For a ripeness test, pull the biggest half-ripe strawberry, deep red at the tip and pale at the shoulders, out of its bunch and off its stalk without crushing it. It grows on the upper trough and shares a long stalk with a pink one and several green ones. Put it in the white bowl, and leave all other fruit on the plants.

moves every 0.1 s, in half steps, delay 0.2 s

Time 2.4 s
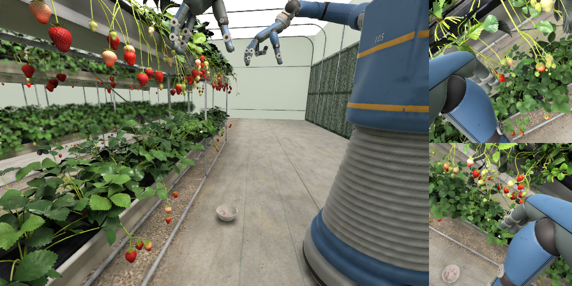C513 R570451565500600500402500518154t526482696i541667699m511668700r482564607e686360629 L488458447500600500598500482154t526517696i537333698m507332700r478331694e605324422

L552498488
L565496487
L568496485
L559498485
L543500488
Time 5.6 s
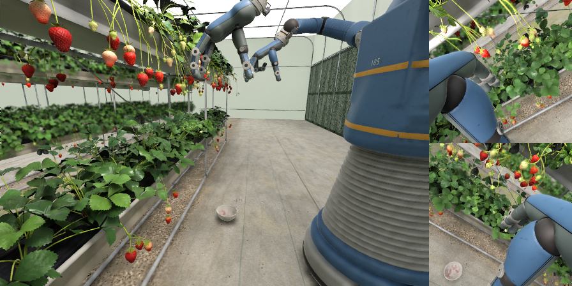C513 R570475565500600500402500518154t526482696i541667699m511668700r482564607e685382629 L506482444500600500598500482154t526517696i537333698m507332700r478331694e613337417

R504540498e493546499 L504542498e493556508
R502542499e493546499 L503544496e493556508
R502542499e493546499 L501542497e493556508
R501546497e492546497 L501546497e491556509
R501544497e493546499 L501546497e490556507
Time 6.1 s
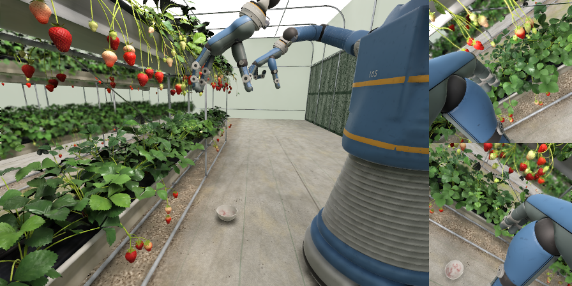C513 R570486565500600500402500518154t526482696i541667699m511668700r482564607e685393629 L506493444500600500598500482154t526517696i537333698m507332700r478331694e613348417

R503544496e493546499 L501546497e490556507
R503542496e493546499 L501544497e493556508
R503544496e493548499 L502544499e493556508
R502544499e493548499 L504542498e495556507
R502546499e493548499 L501544497e493556508
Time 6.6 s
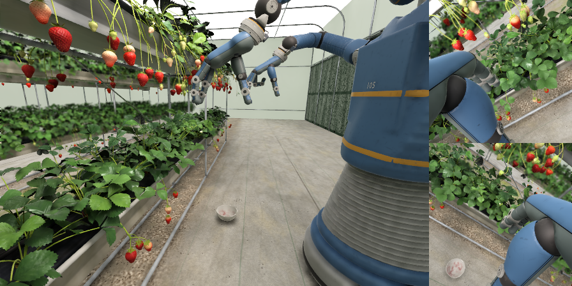C513 R570497565500600500402500518154t526482696i541667699m511668700r482564607e685404629 L506504444500600500598500482154t526517696i537333698m507332700r478331694e613360417

R502544499e493546499 L501544497e493556508
R501540497e493546499 L501542497e493554508
R501532497e495544498 L502534499e499550507
R501522497e496536497 L501524497e502542508
R502510499 L501512497e500528509
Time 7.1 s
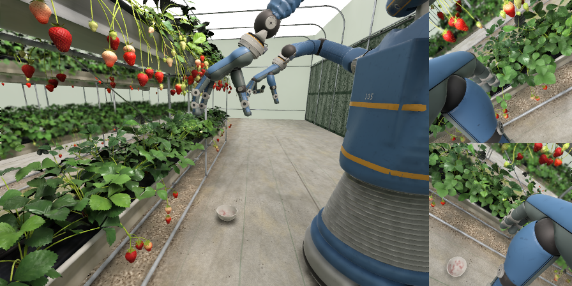C513 R570508565500600500402500518154t526482696i541667699m511668700r482564607e685415629 L506515444500600500598500482154t526517696i537333698m507332700r478331694e613371417

R502502499 L501502497
hold
hold
hold
hold
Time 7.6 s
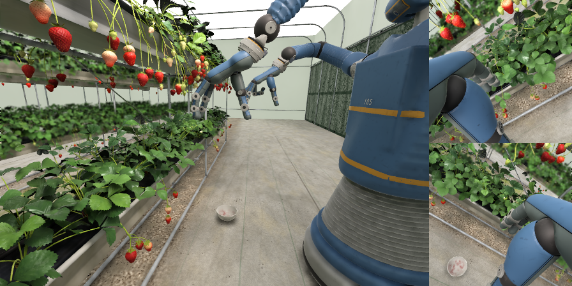C513 R570510565500600500402500518154t526482696i541667699m511668700r482564607e686420629 L506517444500600500598500482154t526517696i537333698m507332700r478331694e614375417

R501498497t500501500i501498501m500499500
R497498495496500502500t500509502i501487501m500491500
R490498489493502503500t500514502i500485501m500488500
R481500483485502505500t500514502i500489500m500488500
R468502475477504507500i500490499m500488500
R458504469469504508500t500504500i500489500m500488500
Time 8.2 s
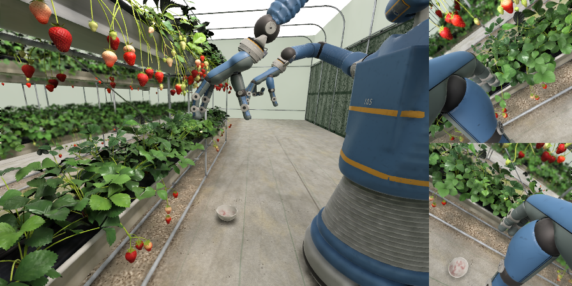C513 R569511564500600498402500519142t526489698i542654700m511660700r482564607e685420629 L506517444500600500598500482154t526517696i537333698m507332700r478331694e614375417

R453504463463506511500i500489500m500488500
R450504460460506515500t500502498i500487500m500488500
R448506461459506515500t500508499i500488500m500488500
R448508461459506515500t500510500i500488500m500488500
R447508459459508515500t500511500i500488500m500488500
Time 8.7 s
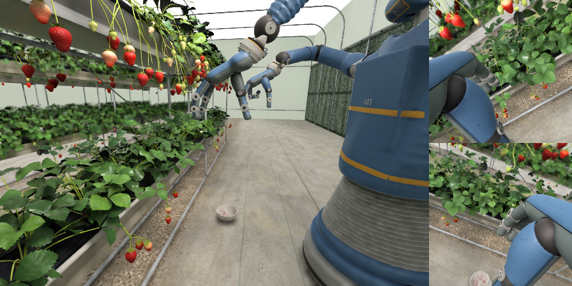C513 R559512556494596474402500522114t527499698i542638700m511641700r482564607e683425631 L506517444500600500598500482154t526517696i537333698m507332700r478331694e614375417

R447508459459508515500t500511500i500488500m500488500
R447506459459508515500t500511500i500495500m500489500
R445508460459508515500t500511500i500496500m500495500
R443506459459508515500t500511500m500496500
R447504463462508514500t500511500
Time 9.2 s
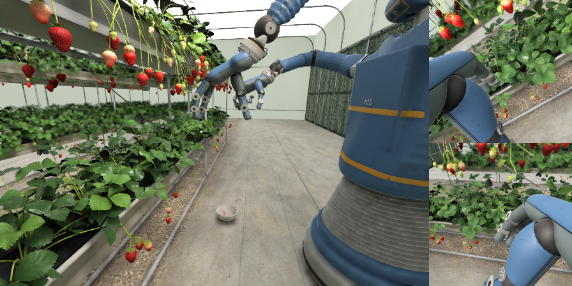C513 R546514545484583446404499527079t527516698i542619700m511622700r482564607e677433633 L506517444500600500598500482154t526517696i537333698m507332700r478331694e614375417

R451502468466506512500t500502500i500498500
R457500470469506510500t500510499i500494499m500494499r500500497
R458500473472506511500t500502500i500499500m500499500r500500499
R461500474474506510500t500511499i500497500m500496499r500500498
R461500479476508509500t499500500i500504500m500503500r500500502
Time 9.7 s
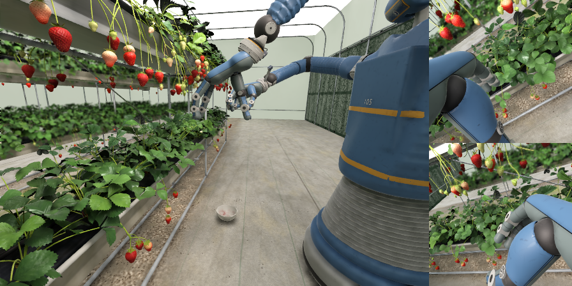C513 R533515535476563426405500530062t527528698i542616700m511617699r482565606e668444633 L506517444500600500598500482154t526517696i537333698m507332700r478331694e614375417

R463500478476506509500t500499500i500503500e470584497
R465500477477506509500e471582496
R466500476477506507500e474588492 Le491508509
R466500476478506506500
R465502479477506507500
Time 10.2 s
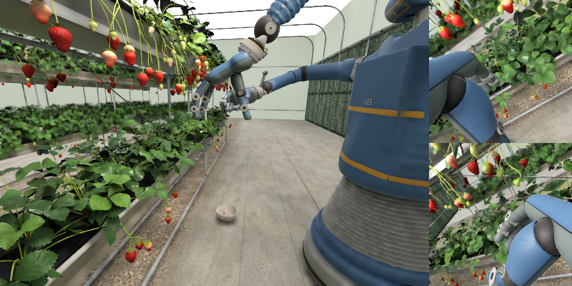C513 R523515529471546416406500533059t527532698i542618699m511617699r482565607e662460633 L506517444500600500598500482154t526517696i537333698m507332700r478331694e615375417

R463500478477506509500
R465502477477506509500
R462500476477506509500
R460502472475506508500
R455502471473506508500
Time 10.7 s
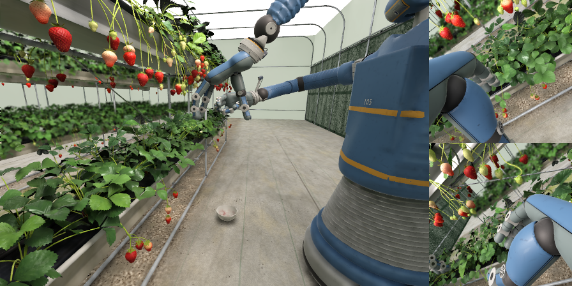C513 R514515523467530411407502536060t527532698i542618700m511618699r482565607e658480631 L506517444500600500598500482154t526517696i537333698m507332700r478331694e615375418

R450502469469506510500
R439502465465508510500
R427502459461510512500
R419502457459510511500
R414500455457510512500
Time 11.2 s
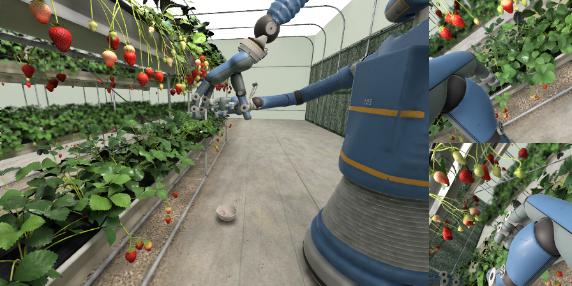C513 R503515516464509407407504537060t527532698i542618700m511618699r482565607e652505621 L506517444500600500598500482154t526517696i537333698m507332700r478331694e615375418

R412500456457512512500
R413500453457512512500
R413500453456512510500e443604321
R416500454458512509500e438576324
R424498457461512507500
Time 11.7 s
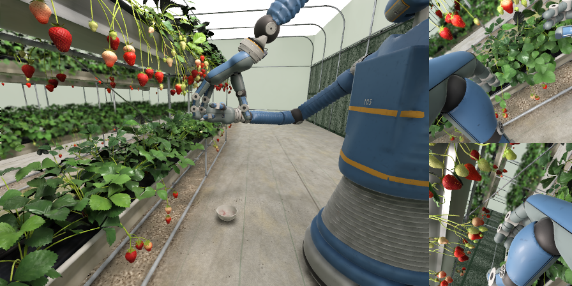C513 R484513506461476411408508538060t527532698i542618700m511618699r482565607e640536591 L505517444500600500598500482154t526517696i537333698m507332700r478331694e615375418

R436498460468510507500
R454498469477510502500
R470496479485508501500
R486496489
hold
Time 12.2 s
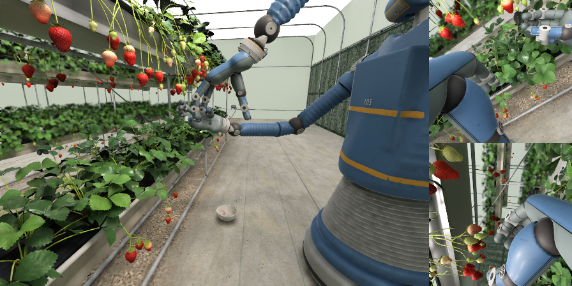C513 R467512498460450423409511540060t527532698i542618700m511618699r482565607e628545560 L505517444500600500598500482154t526517696i537333698m507332700r478331694e615375418

R500496500
hold
hold
hold
R502496499498500501500
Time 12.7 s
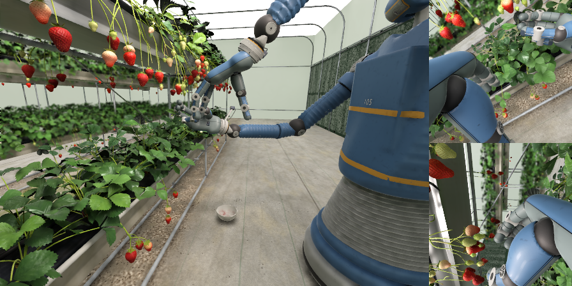C513 R465512497458448426410513541060t527532698i542618700m511618699r482565607e627546555 L506517444500600500598500482154t526517696i537333698m507332700r478331694e615375418

R504494498
R504494500
hold
hold
hold
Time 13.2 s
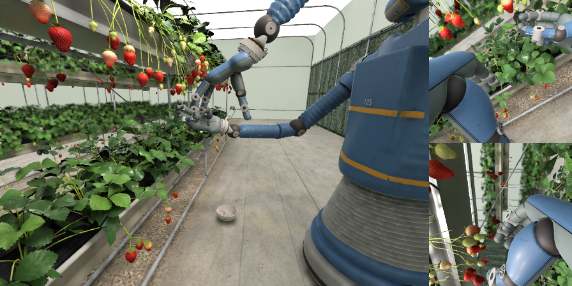C513 R465512497458447426410514541060t527532698i542618700m511618699r482565607e627547554 L505518444500600500598500482154t526517696i537333698m507332700r478331694e615375418

hold
R495488498e484482503
R486482498e474472506
R475470499e463462507
R470464497e458458505
R475456494e463460507
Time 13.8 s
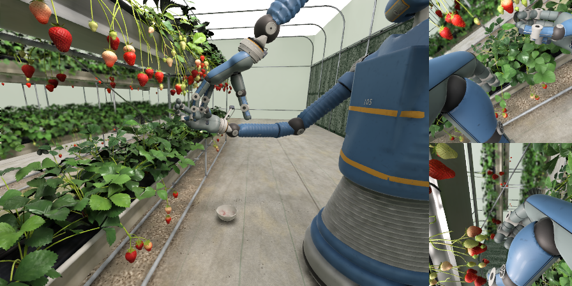C513 R463510497458447426410513541060t527532698i542618700m511618699r482565607e626545555 L505517444500600500598500482154t526517696i537333698m507332700r478331694e615375418

R483454493e472468502
R492454493e482480500
R496454491
R497456490
R499456489
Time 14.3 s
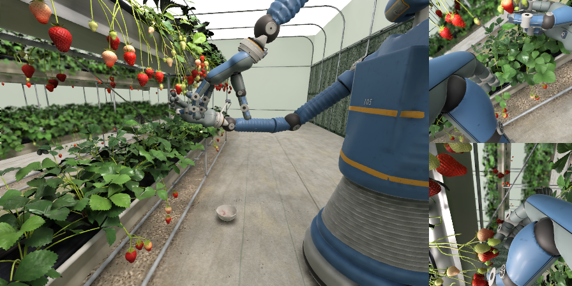C513 R458501495458447426410513541060t527532698i542618700m511618699r482565607e620538557 L506517444500600500598500482154t526517696i537333698m507332700r478331694e615375418

R498464492
R501472493
hold
R504492498500500500500
hold
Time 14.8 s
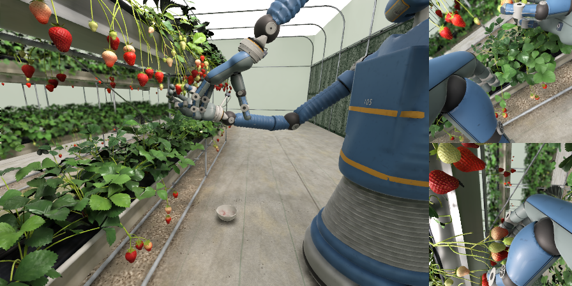C513 R457494494458448426410514541060t527532698i542618700m511618699r482565607e618537556 L506517444500600500598500482154t526517696i537333698m507332700r478331694e615375418

hold
R502496499
Rt500504500i500496500m500497500
Rt500505500m500496500
Ri500496500
Rt500504500i500496500m501496500
Rt500503500i500496500m501496500
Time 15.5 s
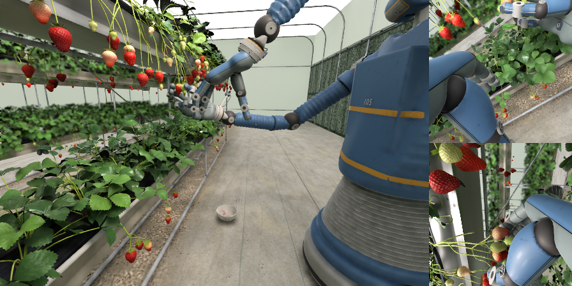C513 R457493494458448426410514541053t527536698i542614700m511615699r482565607e618537556 L506518444500600500598500482154t526517696i537333698m507332700r478331694e615375418

Rt499503500i500496500m500496500
Rt499503500i500496500m500496500
Rt500504500i500496500m500496500
Rt500504500i500496500m500496500
Rt500504500i500496500m500496500
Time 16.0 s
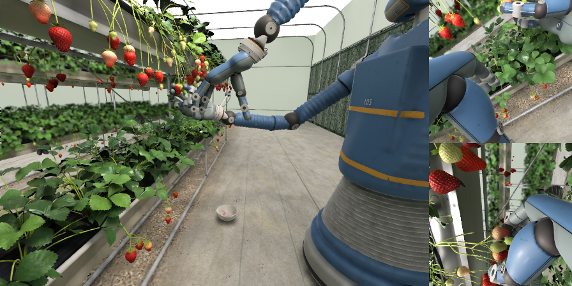C513 R457493494458448426410514541043t526540698i542608700m511609699r482565607e618537556 L506517444500600500598500482154t526517696i537333698m507332700r478331694e615375418

Rt500504500i500496500m500496500
Rt500504500i500496500m500496500
Rt500504500i500496500m500496500
Rt500504500i500496500m500496500
Rt500499500i500499500m500496500
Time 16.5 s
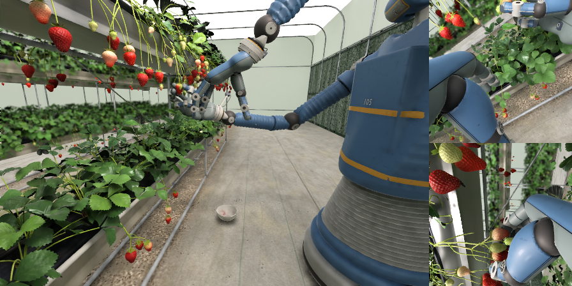C513 R457493494458448426410514541030t527546698i542602700m511602699r482565607e618537556 L506517444500600500598500482154t526517696i537333698m507332700r478331694e615375418

Rt500499500i500501500m500496500
Rt500502499i500499499m500501500
Rt500507499i500497500m500501500r500500497
Rt500506499i500498500r500500495
Rt500504500
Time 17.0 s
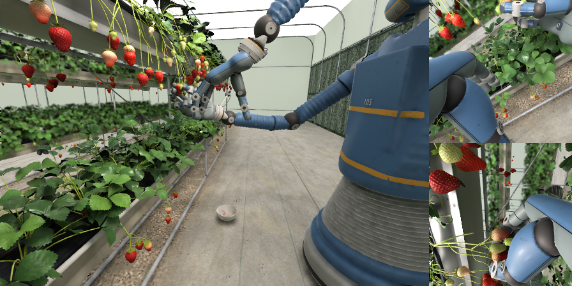C513 R457493494458448426410514541028t527547698i542601699m511599699r482565607e618537556 L506518444500600500598500482154t526517696i537333698m507332700r478331694e615375418

Ri499497499m500499499r500500495
Rr500501496
Rt501504499i499496499m500498499
Rm500498500r500501497
Rr500501498
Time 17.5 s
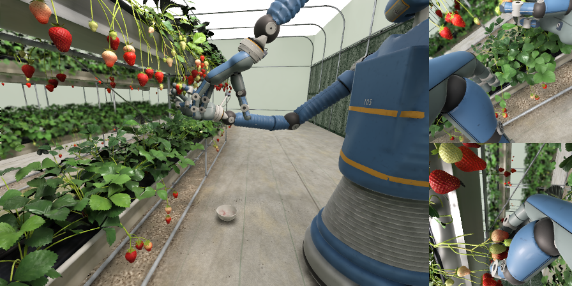C513 R457493494458448426410514541026t526548698i542600700m511599699r482565599e618537556 L506518444500600500598500482154t526517696i537333698m507332700r478331694e615375418

Rr500501498
Rt501505499
R504496498r500500499
Rr500500499
hold
Rr500501499
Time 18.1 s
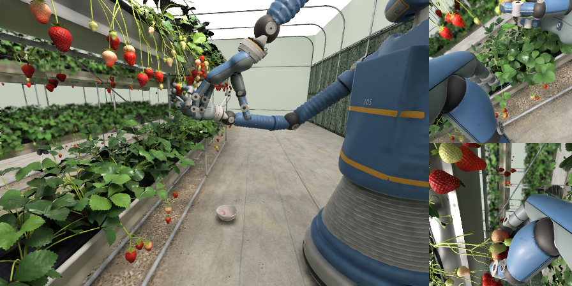C513 R457493494458448426410514541025t526548698i541600700m511599699r482566596e618537556 L506518444500600500598500482154t526517696i537333698m507332700r478331694e615375418

Rr500501499
hold
R502496499499500498500r500500499
R504498498497500495500r500500499
R504500498494500487500t501506499
R505502497490500478500r500500499
R505502496487500473500
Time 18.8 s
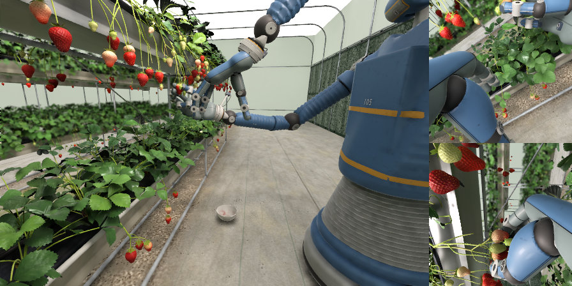C513 R457494493457448426410516541025t526548698i541600700m511599699r482567594e619537556 L505518444500600500598500482154t526517696i537333698m507332700r478331694e615375418

R508502494487500473500
R506500495487500473500e506508495
R505500497484500472500e500496509
R504498500484500470500
R505498497484500470500e491480527
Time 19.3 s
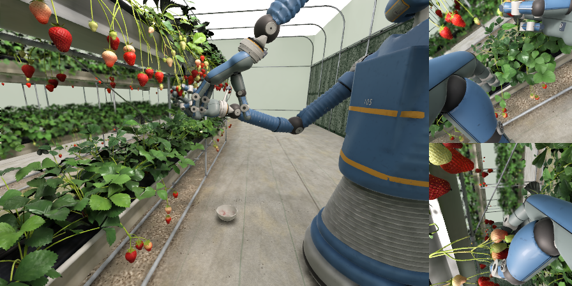C513 R458495493445452431417539539025t526549698i541600700m511599699r482567593e623543553 L506518444500600500598500482154t526517696i537333698m507332700r478331694e615375418

R506496495485498469500
R506494495485498469500e480460543
R506494495484498468500e476452547
R505496497484498468500e473444551
R505494496486498467500e469438550
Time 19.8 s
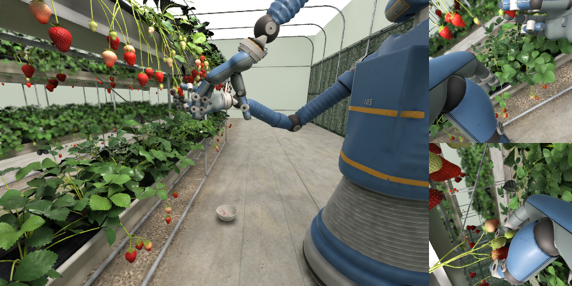C513 R458496493433459438431564532025t526549698i542600700m511599699r482567593e622540558 L505517444500600500598500482154t526517696i537333698m507332700r478331694e615375418

R505496496486498467500e467432551
R505496496486498467500e466426550
R505496497486496467500e469424546
R504492498487496468500e469420542
R504496498490496474500e473432533
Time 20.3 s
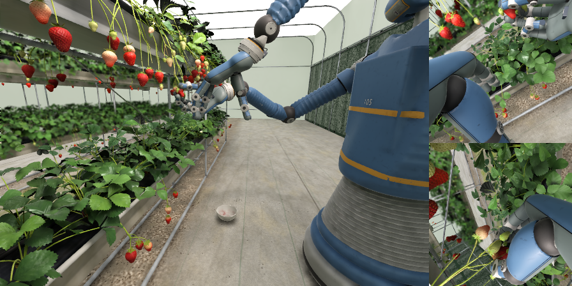C513 R458497493423471443451584523024t526549698i542600700m511599699r482567593e616528568 L505518444500600500598500482154t526517696i537333698m507332700r478331694e615375418

R504504498493498481500e481448525
R504510498497496488500
R505514497e496478515
R507520497e501482517
R512530492e503482521
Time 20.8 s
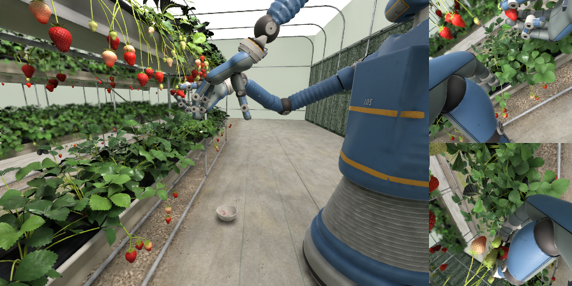C513 R459498493420480444466593516024t526549698i542600700m511599699r482567593e612516575 L506518444500600500598500482154t526517696i537333698m507332700r478331694e615375418

R517538490500500500500e508490521
R523546487e511504513
R526548485e512520503
R524546486
R519536489
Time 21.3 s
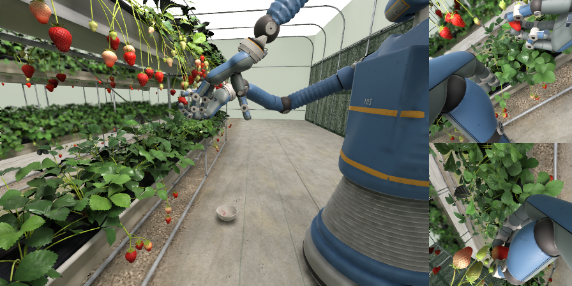C513 R462507491420480444466593516024t526549698i542600700m511599699r482567593e613514580 L506518444500600500598500482154t526517696i537333698m507332700r478331694e615375418

R513522489
R506510495
hold
hold
hold
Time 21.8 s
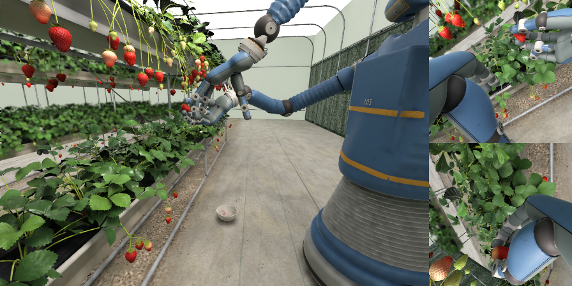C513 R465514489420480444466593516024t526549698i542600700m511599699r482567593e616518580 L506517444500600500598500482154t526517696i537333698m507332700r478331694e615375418

hold
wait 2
R507502501503498501500
R512508506506496499500
R519522513511494499500t502505499i500496499r500501499
R527532518517492499500
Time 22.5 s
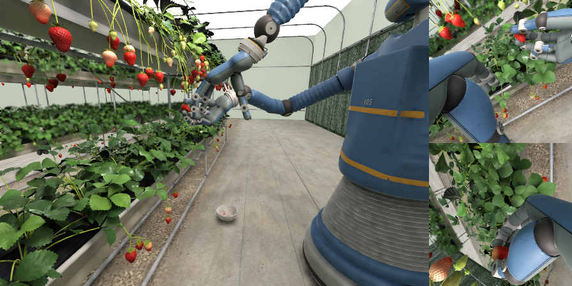C513 R465514490420480443466593516024t526549698i542600700m511599699r482567593e616518581 L506518444500600500598500482154t526517696i537333698m507332700r478331694e615375418

R538548524523488498500
R545556529528484498500e527484547
R553568537532480498500e532482553
R558576539536478496500e533476555
R561580540539478497500e530472554
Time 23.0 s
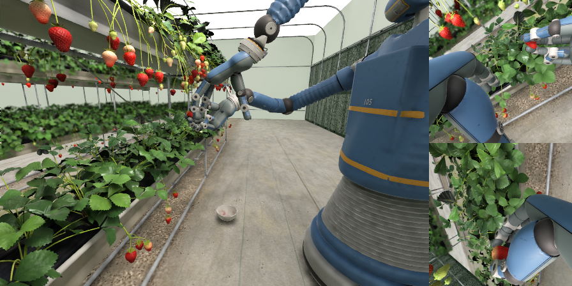C513 R472524494424490436465590527024t527549698i542600700m511599699r482568592e621516589 L506518444500600500598500482154t526517696i537333698m507332700r478331694e615375418

R560578538540478496500e527470547
R560580538540478496500e524472542
R559578536539478494500e522472536
R559582536539478494500e519476531
R558580537539478494500e517478527
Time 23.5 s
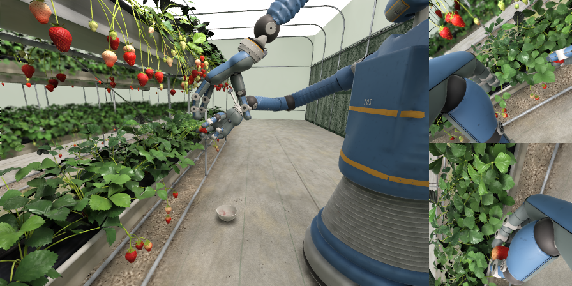C513 R486544503436512424461579546024t527549698i542600700m511599699r482568592e629511602 L506517444500600500598500482154t526517696i537333698m507332700r478331694e615375418

R556582538539478494500e516480524
R552584539538478495500e513484518
R547588542538478495500e511490513
R542590542538480495500e505494506
R535594545538480495500e501498502
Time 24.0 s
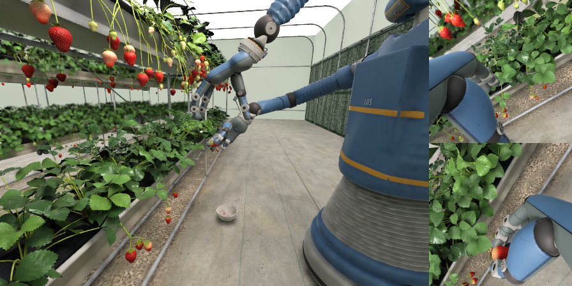C513 R499565512450538422453564561024t527549698i542600700m511599699r482568592e635506609 L506517444500600500598500482154t526517696i537333698m507332700r478331694e615375418

R531596545538480495500e496500497
R526600550536480496500e492504493
R524600551536482496500e490508489
R522602551536482496500e489514485
R523602549538482495500e486518480
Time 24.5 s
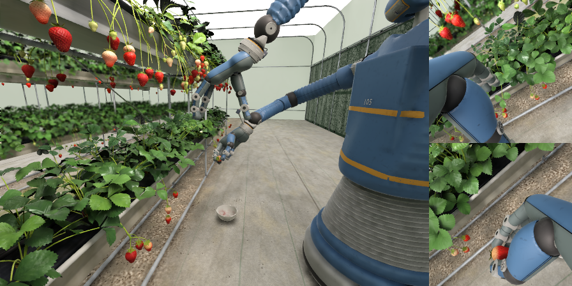C513 R508589523464561429443546569024t527549698i542600700m511599699r482568592e636505611 L506517444500600500598500482154t526517696i537333698m507332700r478331694e615375418

R523602549538482495500
R523602549537484498500
R524602551537484498500
R525604548537484498500e485534469
R525604548539482497500e485540465
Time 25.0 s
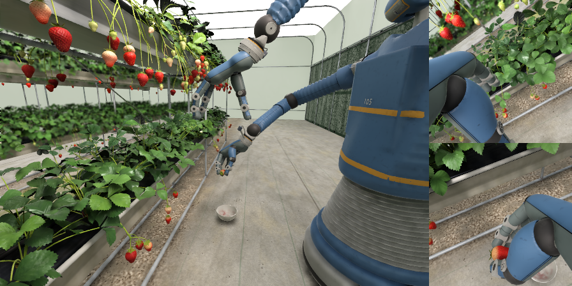C513 R513615536475580445433527569024t527549698i542600700m511599699r482568592e635508608 L506517444500600500598500482154t526517696i537333698m507332700r478331694e615375418

R525606548539482497500e485544460
R524604546537482498500e485544459
R525606548537484498500e484548452
R524606546537484498500e484552448
R524604546537484498500e486556442
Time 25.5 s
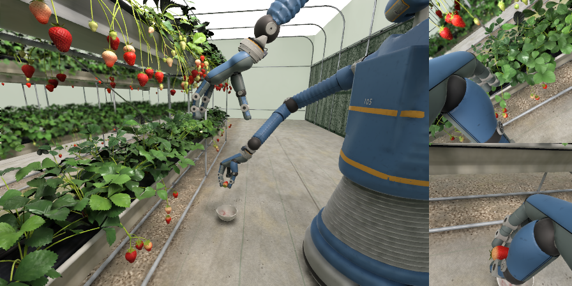C513 R519641549484593467423510563024t527549698i542600700m511599699r482568592e632515602 L506517444500600500598500482154t526517696i537333698m507332700r478331694e615375418

R524598542535484499500e488556442
R523588538533486500500e491556440
R519574531527488500500e493550444
R517558525522492500500e496544449
R510540517516494501500e496534460
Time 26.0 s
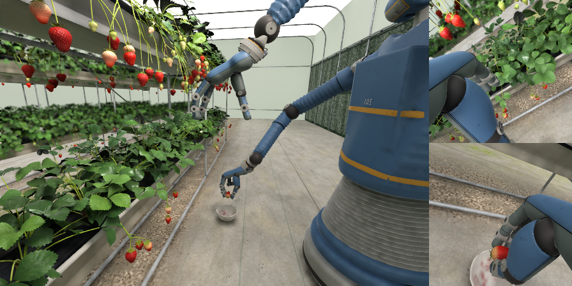C513 R524666561489599491415496552024t527549698i542600700m511599699r482568592e630526591 L506517444500600500598500482154t526517696i537333698m507332700r478331694e615375418

R507526510511496499500e496526469
R504512505e497516479
R503500501503500501500
hold
hold
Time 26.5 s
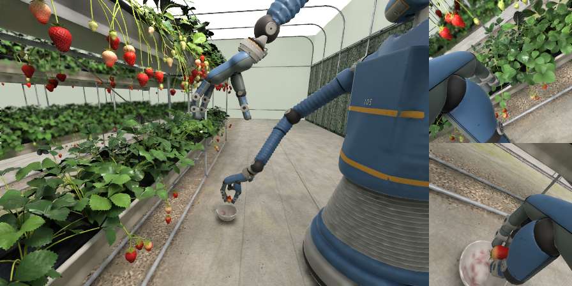C513 R526676566490600502412490546024t527549698i542600700m511599699r482568592e630532585 L506518444500600500598500482154t526517696i537333698m507332700r478331694e615375418

hold
R502506499
R503518501
R504536503
R502548504
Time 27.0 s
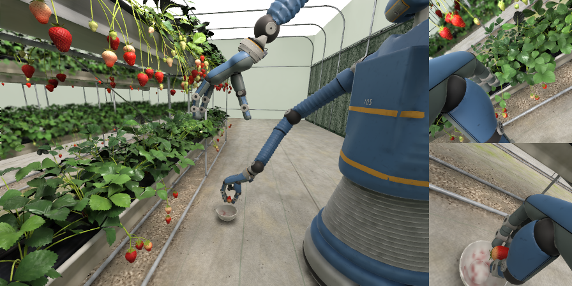C513 R526677566490599502412490546024t527549698i542600700m511599699r482568592e630533584 L506517444500600500598500482154t526517696i537333698m507332700r478331694e615375418

R502552504
R501548502
R503544501
R502538499
R502536499
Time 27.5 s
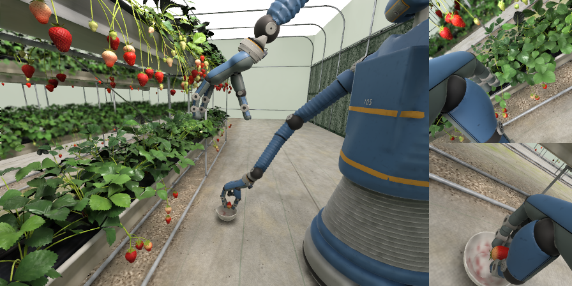C513 R526689567490600501412491546024t527549698i542600700m511599699r482568592e630540574 L506517444500600500598500482154t526517696i537333698m507332700r478331694e615375418

R502530499
R502522499503502501500
R504512498
hold
hold
